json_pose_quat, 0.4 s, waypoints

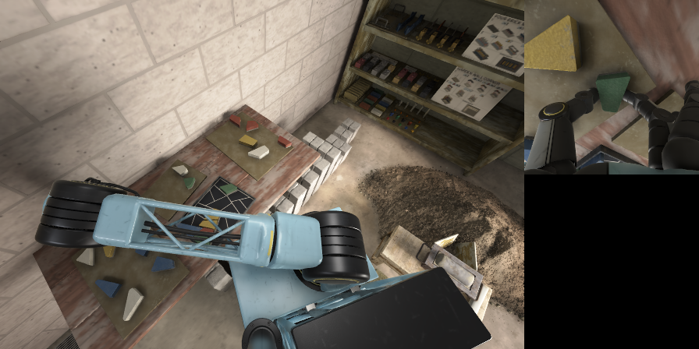R 514 673 45, 4 -2 -100, 97 -23 4, 36, tips 0 -32 176, 30 121 160, 0 28 178, -30 120 161. Base. Camera 5 183 1025, 49 -17 -85, -32 -95 0
{"arm": {"position": [0.514, 0.673, 0.045], "rotation": [0.017, 0.784, 0.620, 0.009], "gripper": 0.036, "thumb": [0.000, -0.032, 0.176], "index": [0.030, 0.121, 0.160], "middle": [0.000, 0.028, 0.178], "ring": [-0.030, 0.120, 0.161]}, "base": [0.000, 0.000, 0.000]}

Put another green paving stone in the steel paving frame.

{"arm": {"position": [0.514, 0.674, 0.058], "gripper": 0.021, "thumb": [0.000, -0.016, 0.171], "index": [0.030, 0.108, 0.169], "middle": [0.000, 0.005, 0.170], "ring": [-0.030, 0.109, 0.169]}}
